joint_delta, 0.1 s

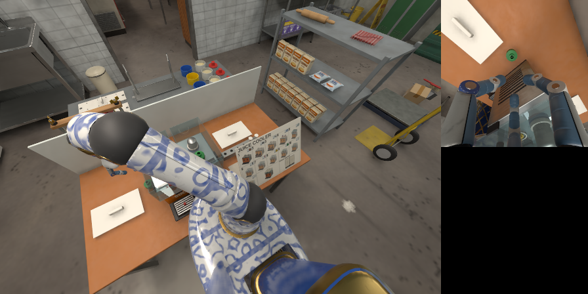R joints -49 43 -13 85 5 56 107, 470 323 237, 1 -9 -100, 32 -94 9, 36, tips 0 -26 146, 22 12 147, -23 13 147. Torso joints 587. Base. Camera 1 116 879, 47 -27 -84, -49 -87 0

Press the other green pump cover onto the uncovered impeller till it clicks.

R507558515516496423461501t500500500i500500500m500500500 B500500500
